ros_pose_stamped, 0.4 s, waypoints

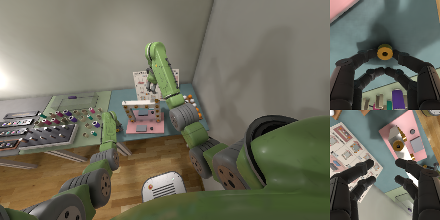R 626 -99 1160, 17 5 -98, -71 70 -9, 38, tips 19 -27 146, 18 27 147, -18 27 147, -18 -27 147. L 606 276 801, 18 18 -97, -71 70 0, 21, tips 18 18 146, 18 -19 146, -18 -7 141, -18 7 141. Base. Camera 105 -19 1662, 55 -16 -82, -27 -96 0
right_pose: {position: {x: 0.6261, y: -0.0989, z: 1.1602}, orientation: {x: -0.387, y: 0.918, z: -0.010, w: 0.086}}
right_gripper: {position: 0.0378}
right_thumb: {thumb_x: 0.0186, thumb_y: -0.0270, thumb_z: 0.1461}
right_index: {index_x: 0.0184, index_y: 0.0268, index_z: 0.1469}
right_middle: {middle_x: -0.0184, middle_y: 0.0269, middle_z: 0.1467}
right_ring: {ring_x: -0.0184, ring_y: -0.0267, ring_z: 0.1466}
left_pose: {position: {x: 0.6055, y: 0.2763, z: 0.8009}, orientation: {x: -0.384, y: 0.914, z: 0.050, w: 0.121}}
left_gripper: {position: 0.0207}
left_thumb: {thumb_x: 0.0180, thumb_y: 0.0179, thumb_z: 0.1458}
left_index: {index_x: 0.0184, index_y: -0.0188, index_z: 0.1456}
left_middle: {middle_x: -0.0184, middle_y: -0.0066, middle_z: 0.1413}
left_ring: {ring_x: -0.0184, ring_y: 0.0067, ring_z: 0.1413}
base: {forward: 0.0000, left: 0.0000, turn_left: 0.000}

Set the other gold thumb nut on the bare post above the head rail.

right_pose: {position: {x: 0.6258, y: -0.0990, z: 1.1603}, orientation: {x: -0.411, y: 0.908, z: -0.008, w: 0.086}}
right_thumb: {thumb_x: 0.0186, thumb_y: -0.0262, thumb_z: 0.1461}
right_index: {index_x: 0.0184, index_y: 0.0269, index_z: 0.1468}
right_middle: {middle_x: -0.0184, middle_y: 0.0264, middle_z: 0.1468}
right_ring: {ring_x: -0.0184, ring_y: -0.0265, ring_z: 0.1466}
left_pose: {position: {x: 0.6055, y: 0.2766, z: 0.8044}, orientation: {x: -0.384, y: 0.914, z: 0.050, w: 0.121}}
left_gripper: {position: 0.0061}
left_thumb: {thumb_x: 0.0180, thumb_y: 0.0068, thumb_z: 0.1419}
left_index: {index_x: 0.0184, index_y: -0.0027, index_z: 0.1406}
left_middle: {middle_x: -0.0184, middle_y: -0.0041, middle_z: 0.1414}
left_ring: {ring_x: -0.0184, ring_y: 0.0041, ring_z: 0.1414}
base: {forward: -0.0002, left: 0.0001, turn_left: 0.000}
